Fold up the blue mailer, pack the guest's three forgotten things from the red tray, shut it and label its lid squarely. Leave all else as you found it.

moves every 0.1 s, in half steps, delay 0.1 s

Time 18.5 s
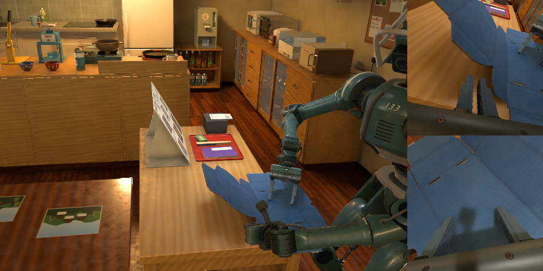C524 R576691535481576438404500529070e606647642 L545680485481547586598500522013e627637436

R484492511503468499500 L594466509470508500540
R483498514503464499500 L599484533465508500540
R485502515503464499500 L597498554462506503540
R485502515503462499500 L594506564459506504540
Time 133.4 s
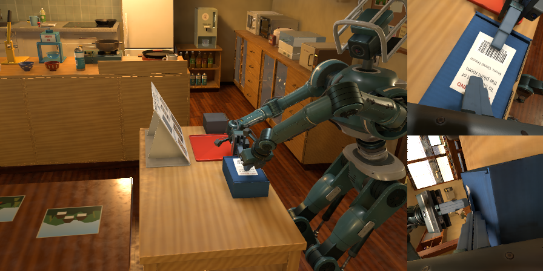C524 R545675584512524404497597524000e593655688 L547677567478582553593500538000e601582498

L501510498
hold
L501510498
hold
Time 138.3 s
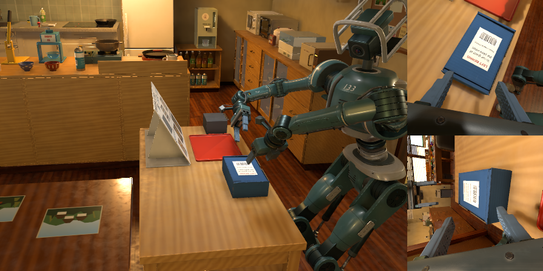C524 R545661614498547412466583545070e602636713 L554657548478582553593500538070e622579479

hold
hold
hold
hold
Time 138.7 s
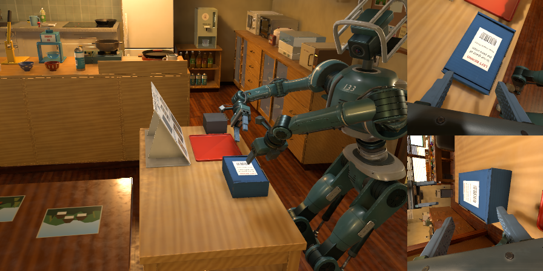C524 R545661614498547412466583545070e602636713 L554657548478582553593500538070e622579479

done
